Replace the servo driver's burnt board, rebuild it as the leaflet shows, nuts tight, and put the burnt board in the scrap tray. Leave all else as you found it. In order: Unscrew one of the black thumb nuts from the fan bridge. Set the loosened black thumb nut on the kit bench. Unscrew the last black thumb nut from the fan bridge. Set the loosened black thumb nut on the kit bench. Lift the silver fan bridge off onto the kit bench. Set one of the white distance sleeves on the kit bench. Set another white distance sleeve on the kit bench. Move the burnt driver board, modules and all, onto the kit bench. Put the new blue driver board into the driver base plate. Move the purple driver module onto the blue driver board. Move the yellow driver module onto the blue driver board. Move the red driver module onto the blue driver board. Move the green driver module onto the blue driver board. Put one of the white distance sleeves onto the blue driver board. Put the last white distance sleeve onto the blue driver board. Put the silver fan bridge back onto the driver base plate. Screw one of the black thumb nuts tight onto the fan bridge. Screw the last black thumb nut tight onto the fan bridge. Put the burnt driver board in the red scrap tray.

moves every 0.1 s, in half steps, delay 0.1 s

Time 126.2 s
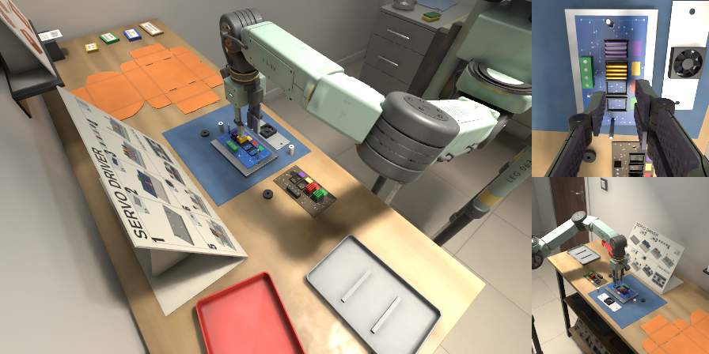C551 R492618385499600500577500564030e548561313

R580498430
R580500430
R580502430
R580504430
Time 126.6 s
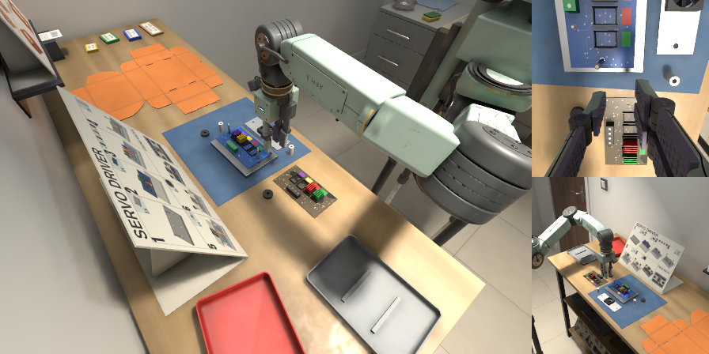C551 R509617370499600500577501564030e564561297

R576510434
R564526444
R548542456
R530546472
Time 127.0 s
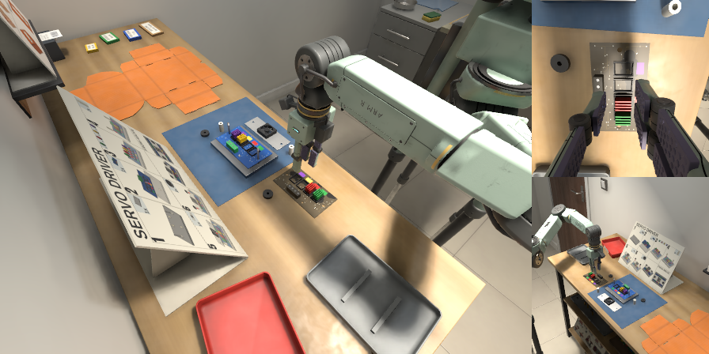C551 R526621354499600500577501564030e586565284

R514540488
R504522498
R500506500
hold
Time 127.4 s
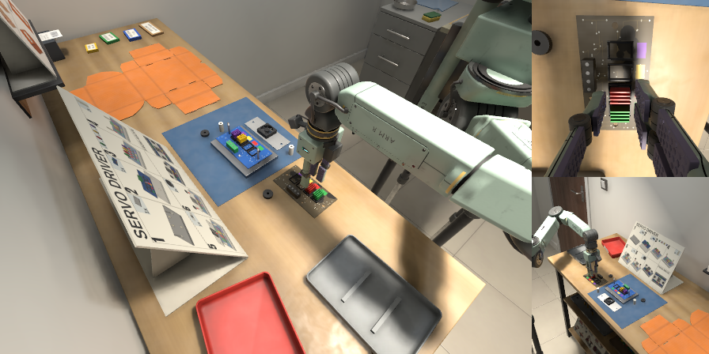C551 R529628352500600500577500564030e588568283

hold
R500514500
R500530500
R500534500
R500526500
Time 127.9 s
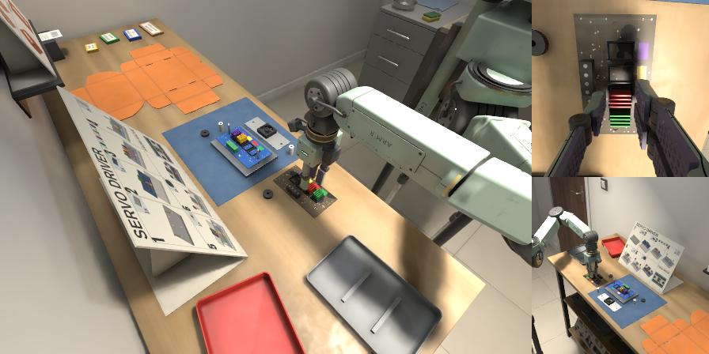C551 R529632352500600500577500564030e588569282

R500516500
R500506500
hold
hold
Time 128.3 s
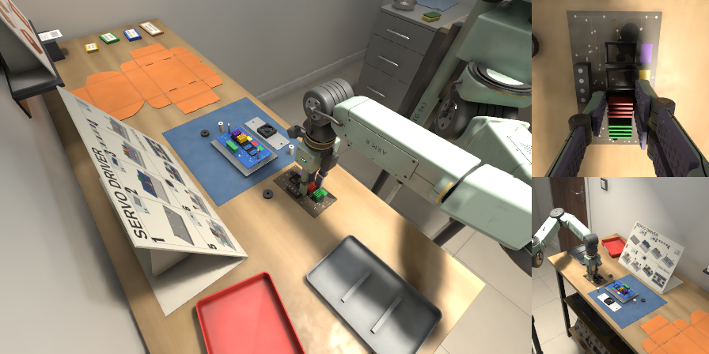C551 R529635352500600500577500564030e587571282

R500500500500500500489
hold
hold
hold
hold
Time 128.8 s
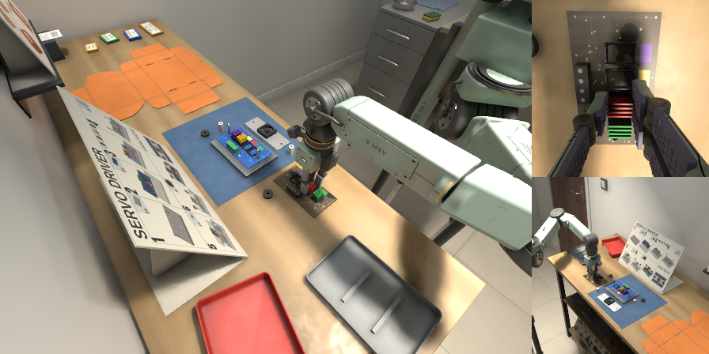C551 R529635352500600500577500564024e587571282

hold
R500500500500500500494
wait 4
R500480500
R500458500
R496440504
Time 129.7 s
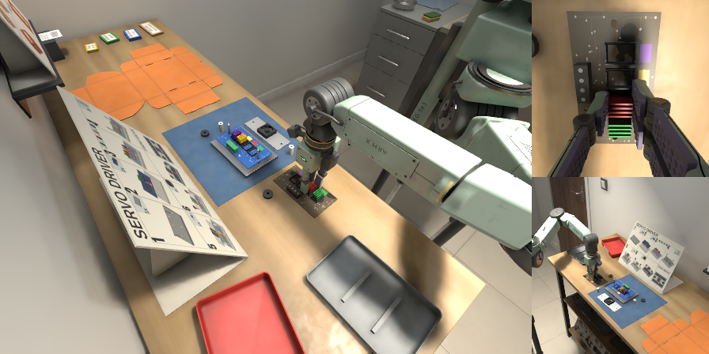C551 R529632352500600500577500564023e588569282

R488432512
R466434528
R444444546
R430466560
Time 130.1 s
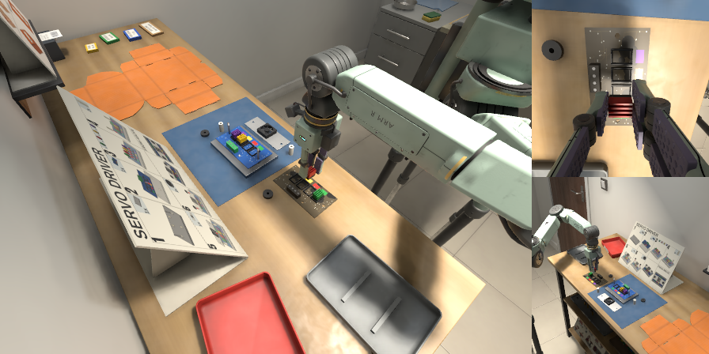C551 R526620355500600500577500564023e584563285

R424488566
R420498570
R420500568
R420504570
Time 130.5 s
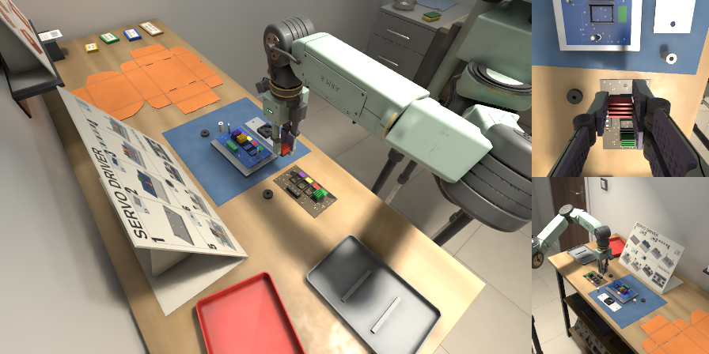C551 R510615369501600500577499564024e565559298

R422510566
R434522556
R446536546
R468544528500500502500
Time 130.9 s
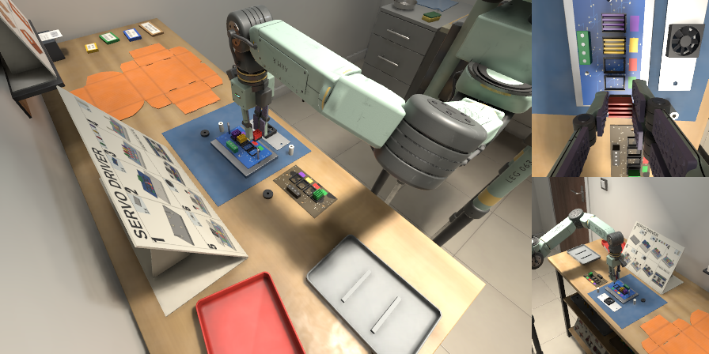C551 R493617383501600500577499564024e549560312

R486540510
R498524500
hold
hold
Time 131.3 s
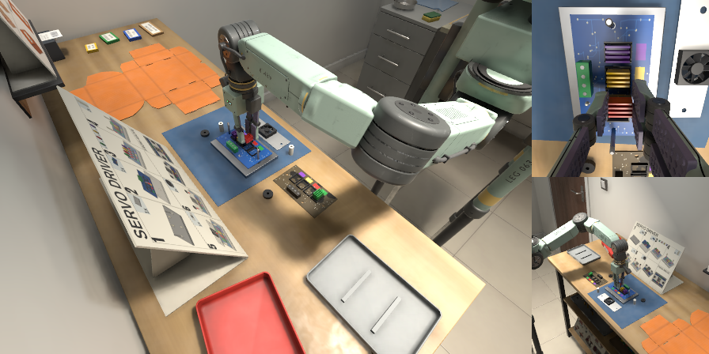C551 R489625386500600500577500564023e545564315

hold
R500502500
R498508500
R498510500
R498510498
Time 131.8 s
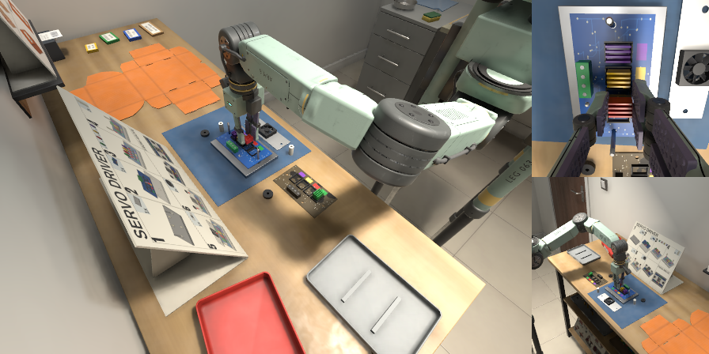C551 R489626386500600500577500564024e545564315

R498510498
R498510498
R500508500
R500508500
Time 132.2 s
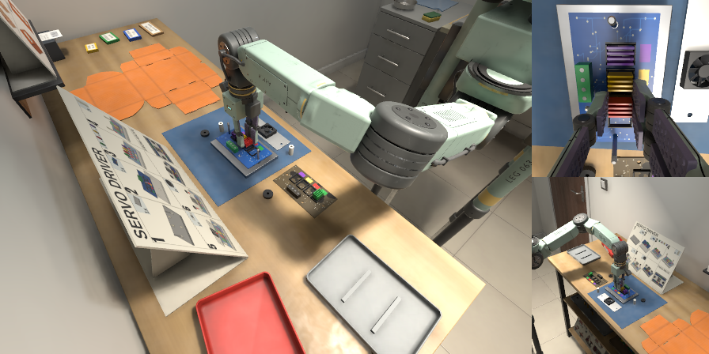C551 R488628386500600500577500564024e545565315

R500506500
hold
R500502500
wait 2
R500502500500500500510
R500502500500500500506
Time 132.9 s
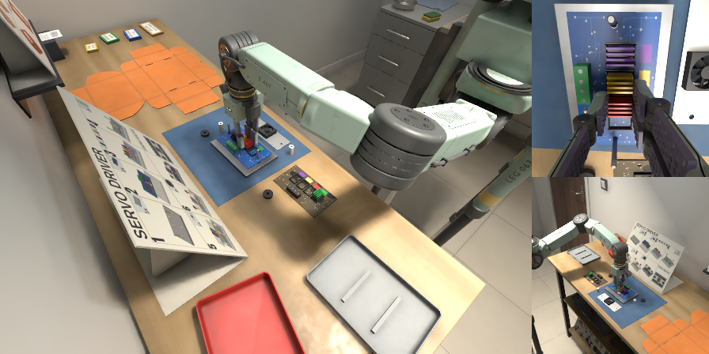C551 R489629386500600500577500564023e545566315

hold
hold
hold
hold
R500486500
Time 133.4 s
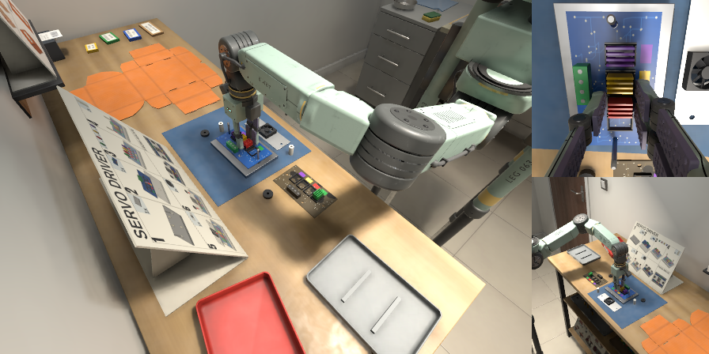C551 R489629386500600500577500564030e545566315

R502470498
R518454484
R538446468
R558460450e552482448
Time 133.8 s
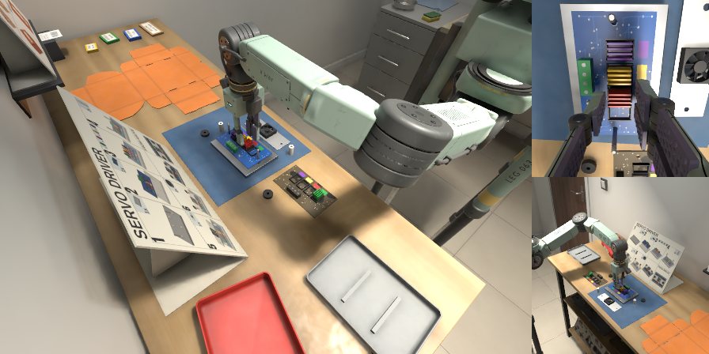C551 R490623385500600500577500564030e547563314

R572480436e564494434
R578494430
R578500430
R578502432
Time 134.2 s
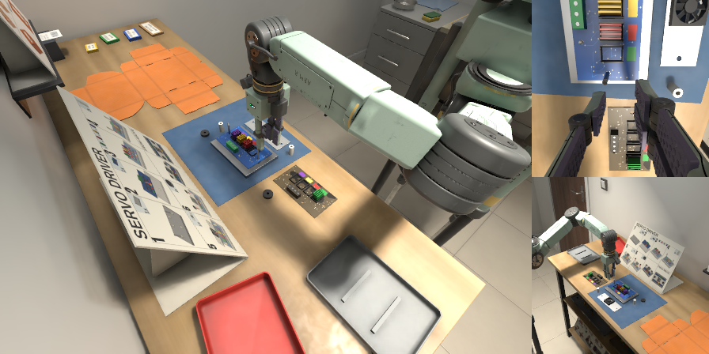C551 R505618372499600500577501564030e561560300

R580502430
R582504430
R578510434
R564526444
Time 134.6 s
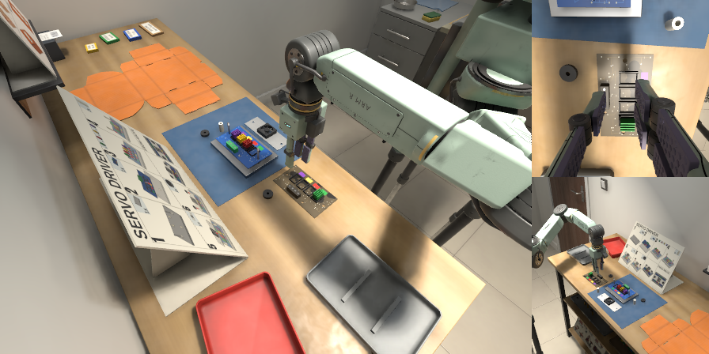C551 R522618357499600500577501564030e581562287

R550542456
R530546474
R514538488
R504522496
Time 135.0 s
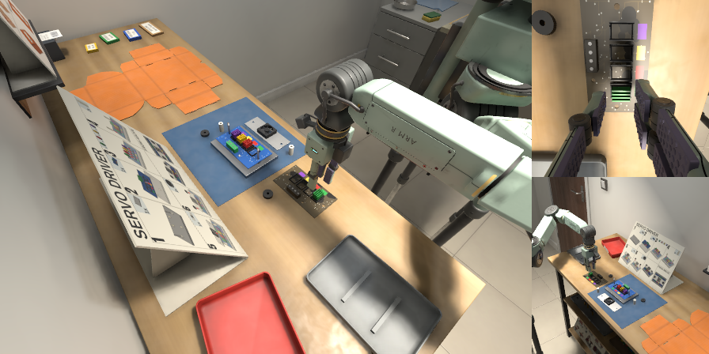C551 R533626347500600500577500564030e595568280

hold
hold
hold
R500514500
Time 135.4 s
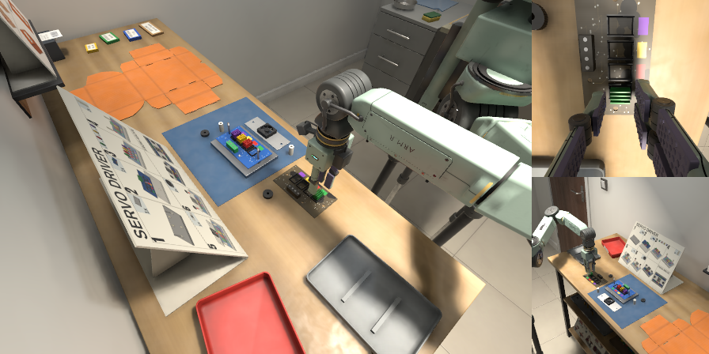C551 R534628347500600500577500564030e595568280

R500530500
R500534502
R500528502
R500516500
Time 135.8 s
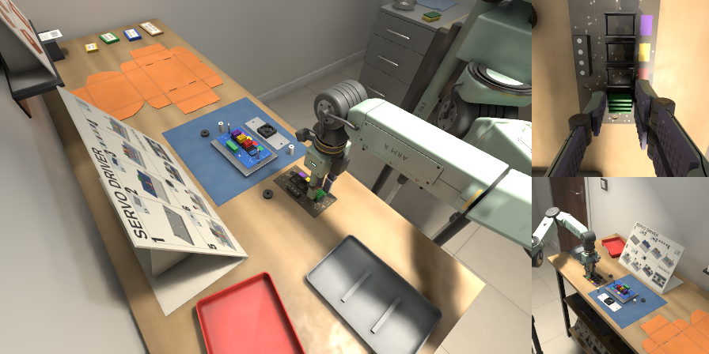C551 R534635347500600500577500564030e594571280

hold
hold
hold
R500498500500500500489
hold
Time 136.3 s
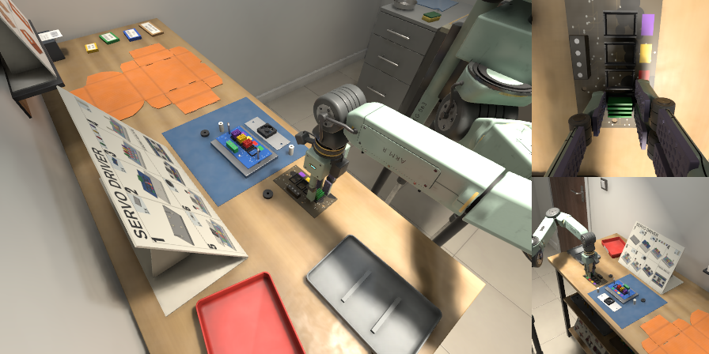C551 R534635347500600500577500564029e594571280

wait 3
R500500500500500500494
hold
hold
R500482500
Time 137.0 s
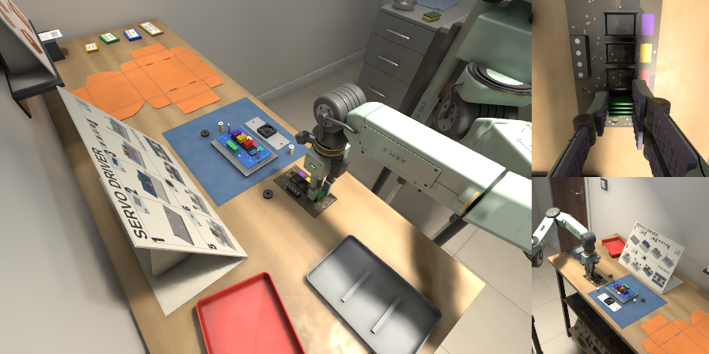C551 R534635347500600500577500564023e594571280

R500460500
R500442500
R498432502
R486428512
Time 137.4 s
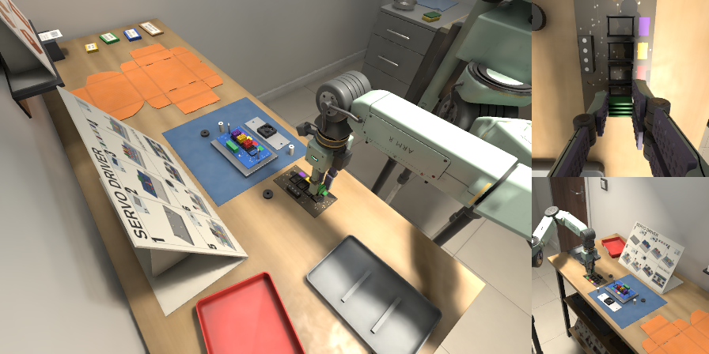C551 R534627347500600500577500564023e595568280

R470428526
R448456544
R430486560
R422500566e402494546
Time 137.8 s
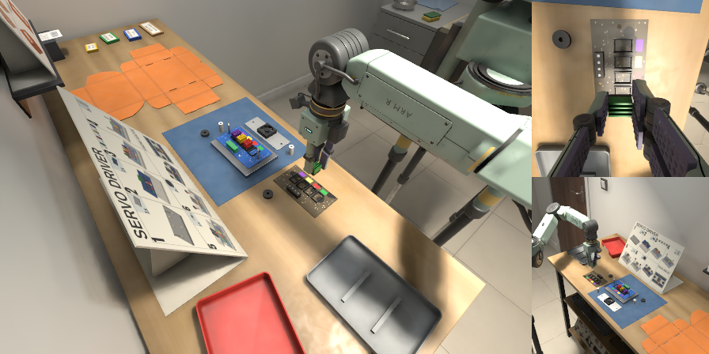C551 R527614352500600500577500564023e587560285

R422500566e398524544
R424502566e404528548
R424502566e416508558
R422502568e424500564
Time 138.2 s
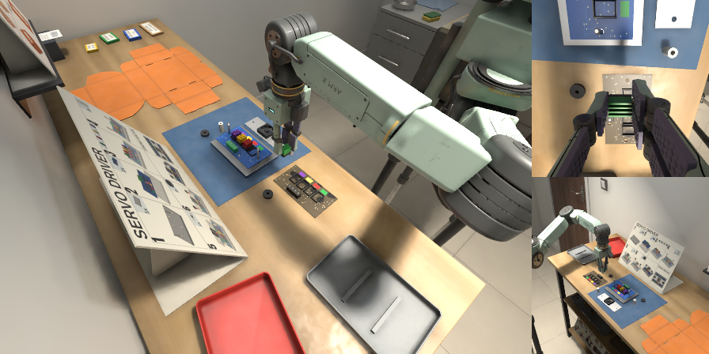C551 R510613367501600500577499564023e566562296

R426508564e432502564
R444530548e450512546
R464550530e468522524
R482552514e482526508
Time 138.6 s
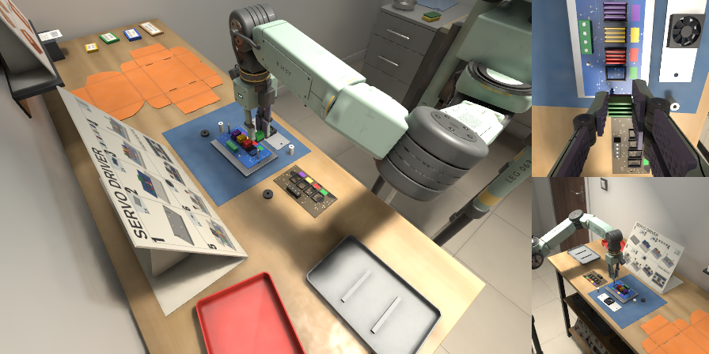C551 R495618380501600500577500564023e549565310

R494540502e494522496
R500522500
hold
R502502500
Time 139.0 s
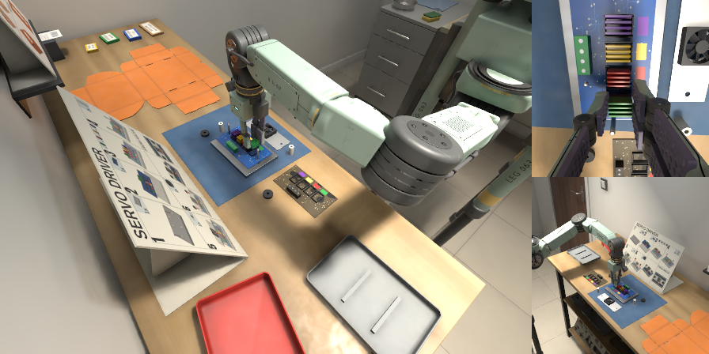C551 R493624381500600500577500564023e548567310

hold
R500502500
R500504500
R498508500
R498512500
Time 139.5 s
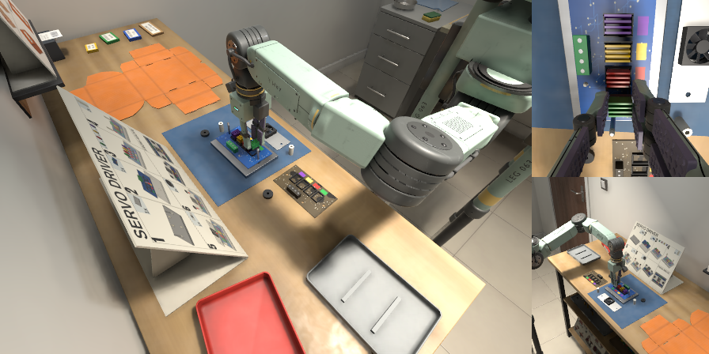C551 R493625381500600500577500564023e548568309

R498512498
R498510498
R498508500
R500508500
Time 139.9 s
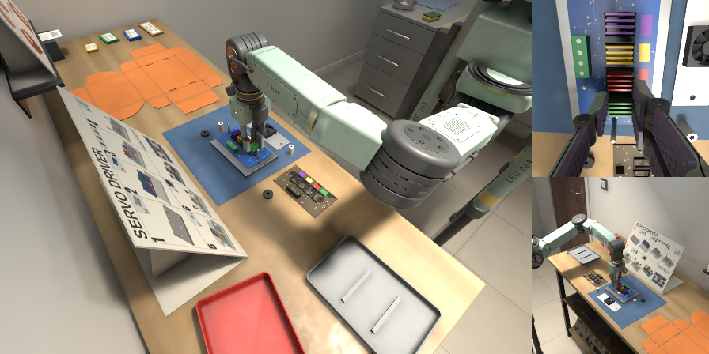C551 R493628381500600500577500564023e548569309

R500506500
R500504500
hold
hold
R500502500500500500510
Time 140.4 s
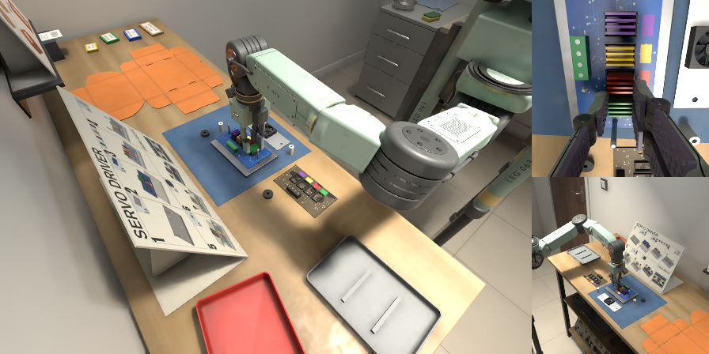C551 R493629381500600500577500564023e548569309

R500502500500500500506
hold
hold
hold
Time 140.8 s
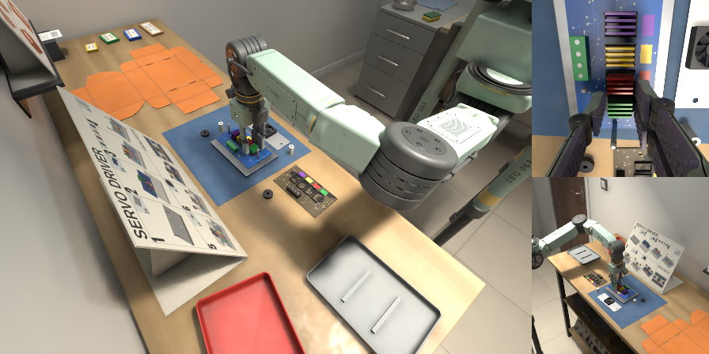C551 R493629381500600500577500564030e548569309

hold
R500486500
R504472500
R524452502
R548444506
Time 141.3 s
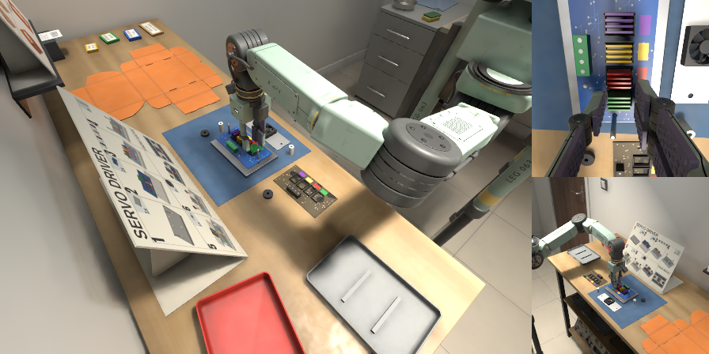C551 R494625381500600500577500564030e548568309

R576458508
R596484512
R594512510
R580530508
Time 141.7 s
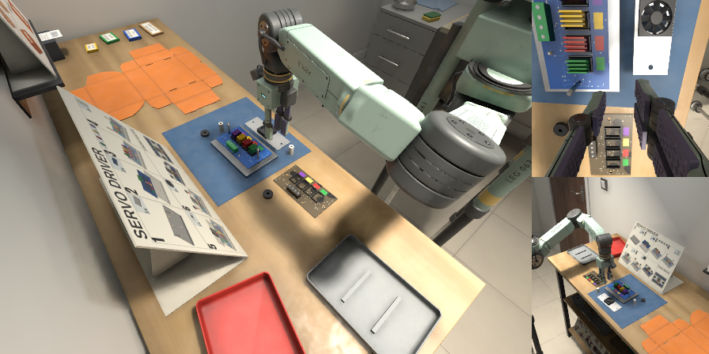C551 R511618383499600500577501564030e555562305

R550536506
R524536504
R508524502
R502508500
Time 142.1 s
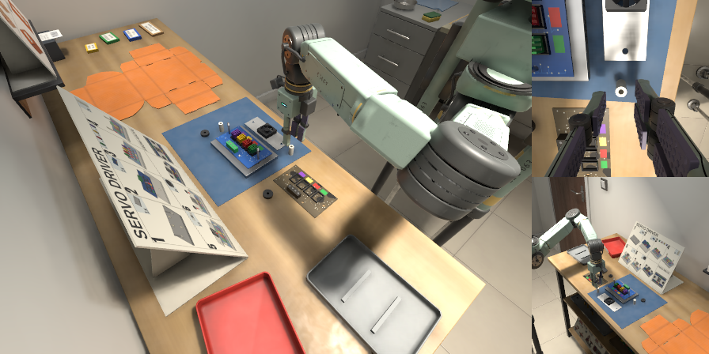C551 R520625384500600500577500564030e558563302

hold
hold
R500518500500500500496
R500536500
R500540500
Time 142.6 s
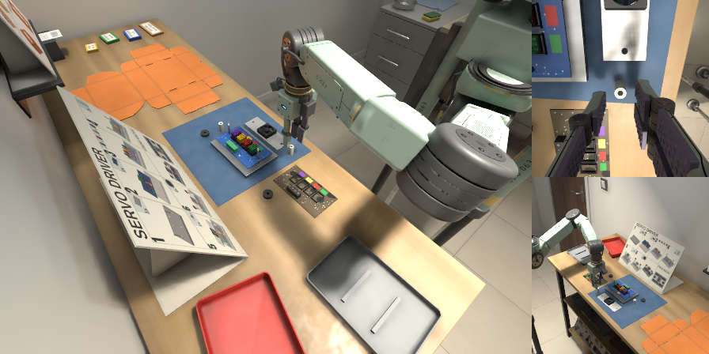C551 R520627384500600500577500564030e557564302

R500534500
R500520500
hold
R500500500
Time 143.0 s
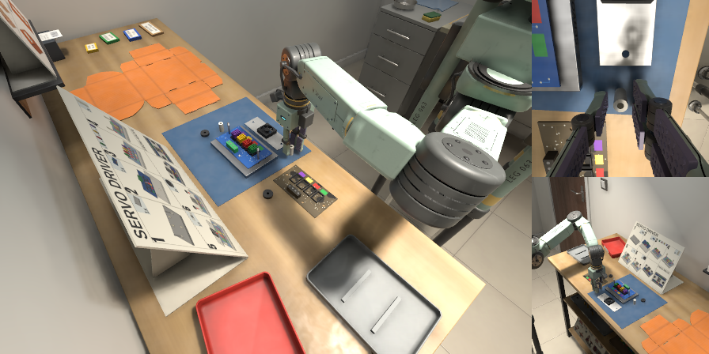C551 R520634384500600500577500564026e556567301

hold
R500500500500500500483
hold
hold
hold
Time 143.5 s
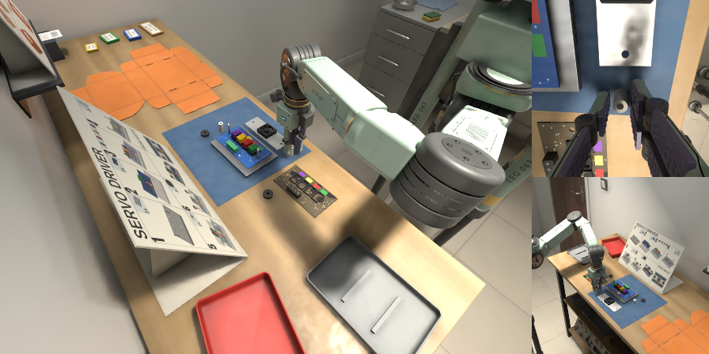C551 R520634384500600500577500564014e556567301

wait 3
R500500500500500500497
R500500500500500500497
R500500500500500500497
R500500500500500500497
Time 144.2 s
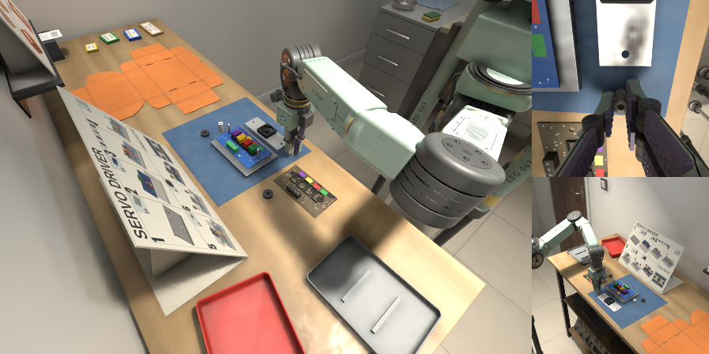C551 R520634384500600500577500564011e556567301

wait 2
R500492500
R500480500
R500456500500504500500
R496436498500512500500
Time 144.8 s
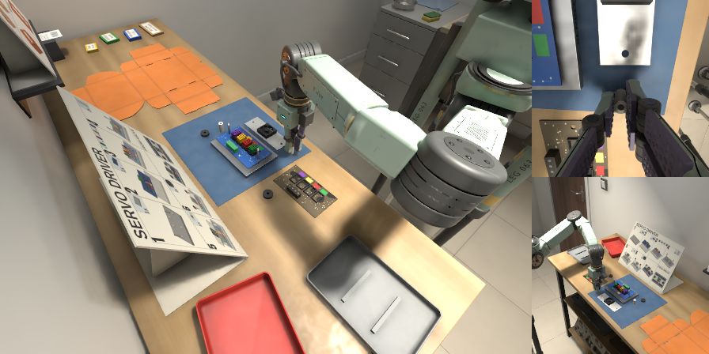C551 R520632384500600500577500564011e556566301

R484420492500528500500
R466418484500540500500
R440440472500546500500
R420466464498548500500
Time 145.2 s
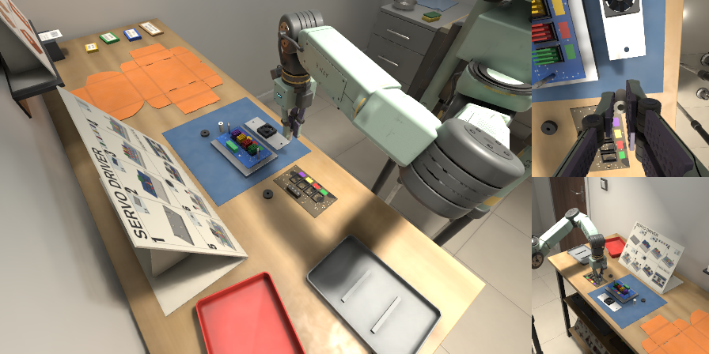C551 R515614382499600500590500545011e557563302

R418492464498544500500
R426508468500538500500
R450520476500526500500
R472526488498514500500
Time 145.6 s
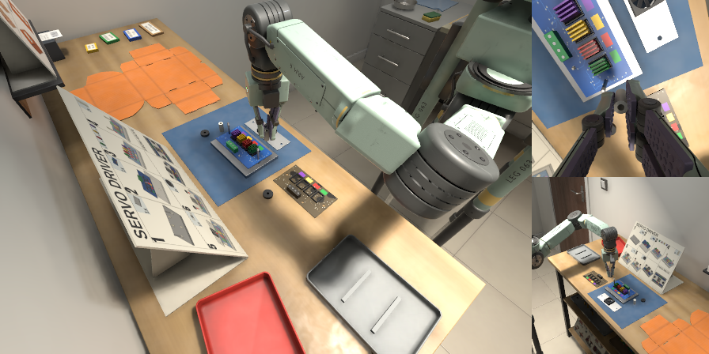C551 R500612375500600500598500518011e554566304

R488518496
hold
R500502500500500502500
hold
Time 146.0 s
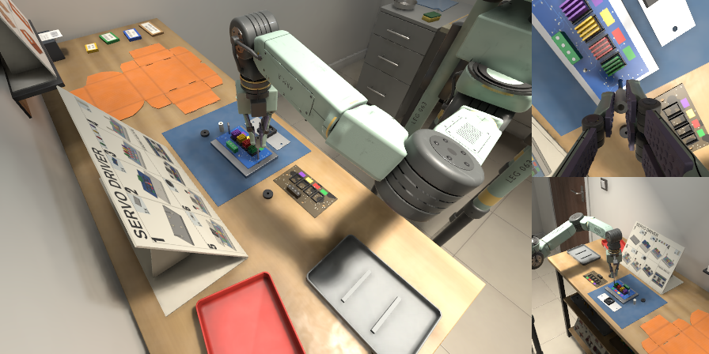C551 R497616374500600499599500512011e553569304

hold
hold
R500504500
R500508500
R500510500
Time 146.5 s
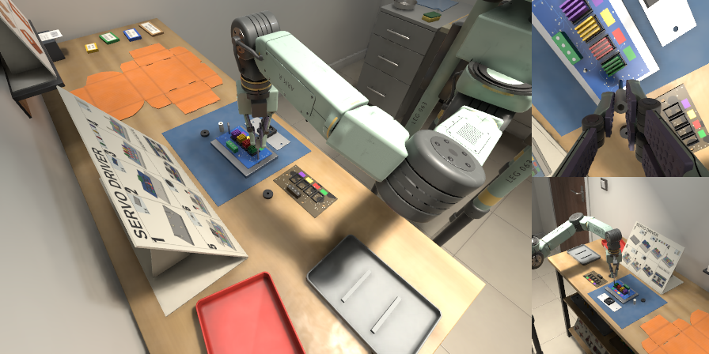C551 R497617374500600500599500512011e553569304

R500510500
R500510500
R500510500
R500510500
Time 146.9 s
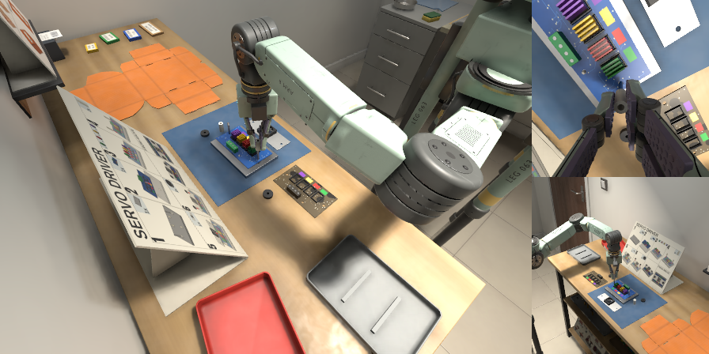C551 R497619374500600500599500512011e553570304

R500510500
R500510500
R500510500
R500510500
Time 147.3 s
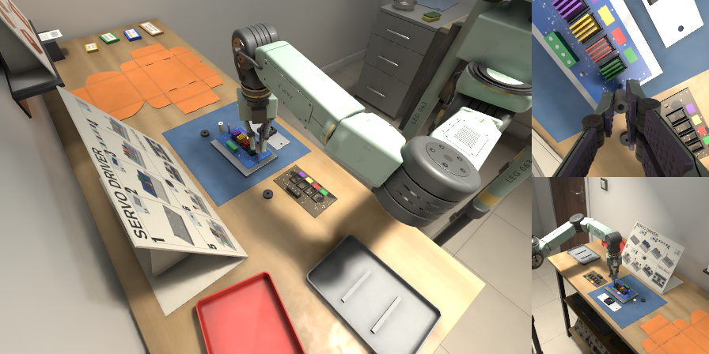C551 R497621374500600499599500512011e552571303

R500510500
R500510500
R500510500
R500510500
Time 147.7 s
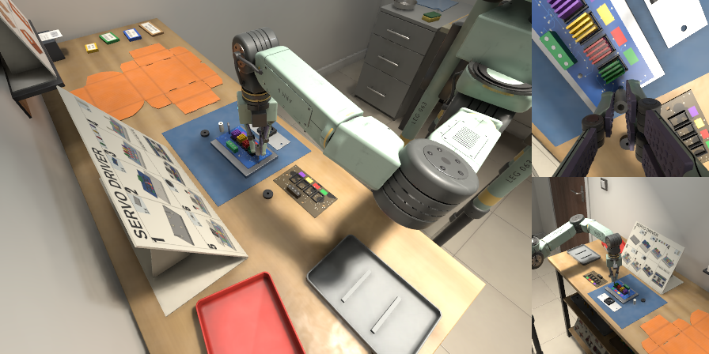C551 R497623374500600500599500512011e552572303

R500510500
R500510500e498514498
R500512500
R500512500
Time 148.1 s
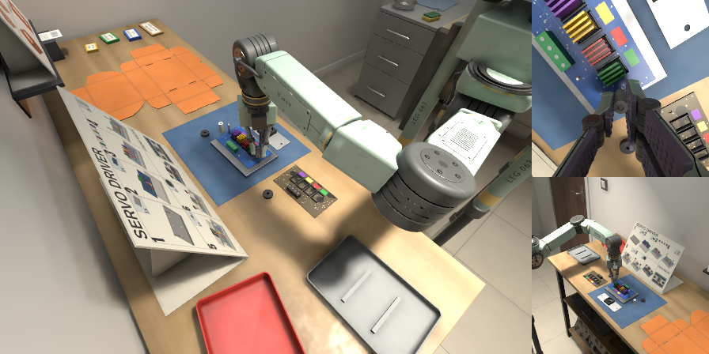C551 R497625374500600500599500512011e552574303

R500510500
R500508500
R500506500
hold
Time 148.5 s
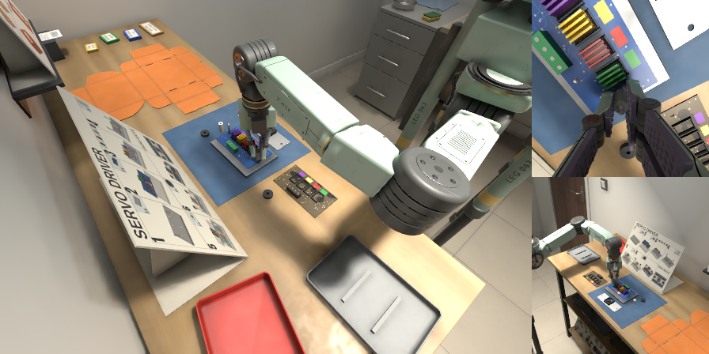C551 R497628374500600500599500512011e552575303

hold
R500502500500500500515
hold
hold
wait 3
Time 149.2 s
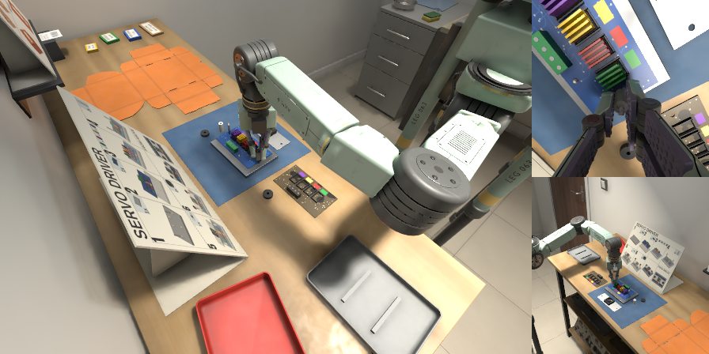C551 R497628374500600499599500512011e552575303

hold
hold
hold
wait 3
R500484500
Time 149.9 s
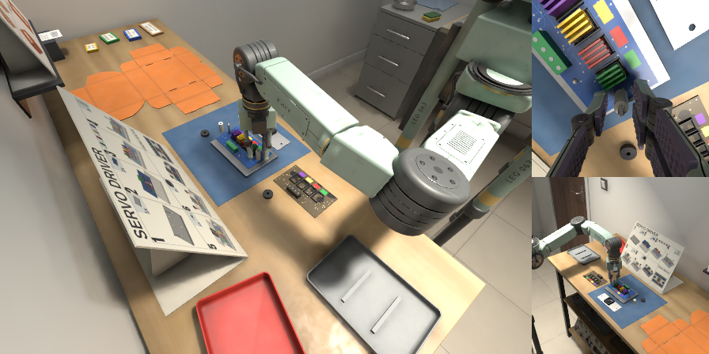C551 R497628374500600500599500512026e552575303

R498468502500498500500
R490452514500490500500
R476444532500482500500
R458464554500476500500
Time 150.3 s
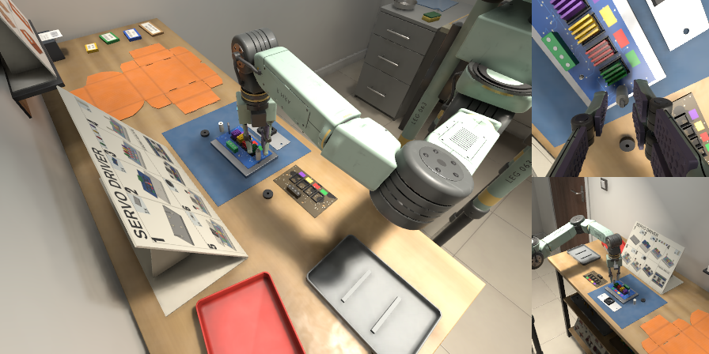C551 R496621375500600500599500515026e551572304

R442486574500470500500
R436500582500468500500
R434502584500468500500
R436502582500468502500
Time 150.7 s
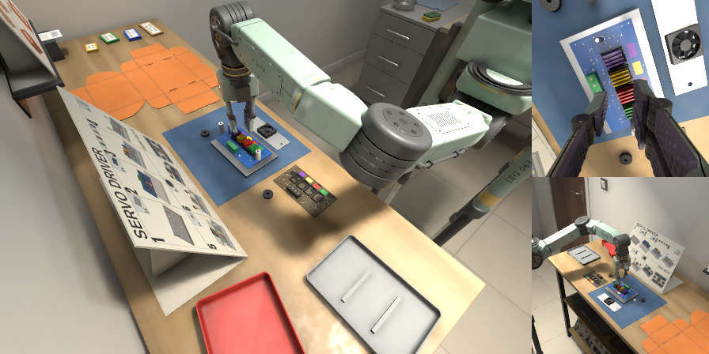C551 R484616389501600500593500536026e541568320

R438504578500468502500
R448520566500472502500
R458536552500474502500
R476544528500482502500
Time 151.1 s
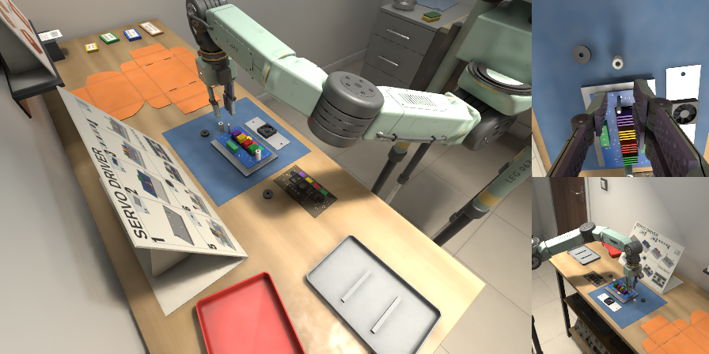C551 R471618406501600500583499556026e532569340

R492540508500488502500
R500526500
hold
hold
